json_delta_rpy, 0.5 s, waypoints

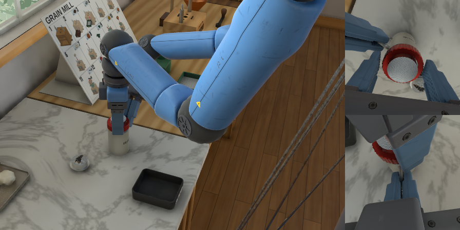R 531 26 62, -20 68 -71, 96 28 0, 6. L 517 77 98, 0 0 -100, -66 76 0, 67. Base. Camera -93 748 783, 44 -68 -59, -81 -59 7

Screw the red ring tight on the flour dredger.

{"right": {"position": {"x": -0.1, "y": 0.0, "z": 0.1}, "rotation": {"roll": 0.1, "pitch": 0.0, "yaw": 0.0}, "grip": 0.00}, "left": {"position": {"x": -0.1, "y": 0.0, "z": 0.0}, "rotation": {"roll": 0.1, "pitch": 0.1, "yaw": -1.9}, "grip": 0.48}, "base": {"forward": -0.1, "left": -0.1, "turn_left": 0.0}}
